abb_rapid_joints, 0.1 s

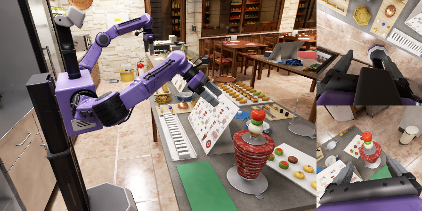R joints 151 70 48 104 32 102 38, 558 -492 385, 54 -53 -65, -70 -71 0, 94. L joints 145 11 7 44 32 -127 43, 577 318 458, 0 0 -100, 0 -100 0, 94. Torso joints 696. Base. Camera 85 -1065 693, 33 85 -42, 92 -39 -6
T_ROB_R: MoveAbsJ [150.7,70.3,47.6,103.8,32.2,102.4,38.4], vmax, fine, tool0;
T_ROB_R: g_MoveTo 93.8;
T_ROB_L: MoveAbsJ [145.4,10.6,7.3,44.0,32.2,-127.4,42.6], vmax, fine, tool0;
T_ROB_L: g_MoveTo 94.0;
Set_torso [695.6];
Set_base [0.0,0.0,0.0];

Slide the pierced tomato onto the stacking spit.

Stop;
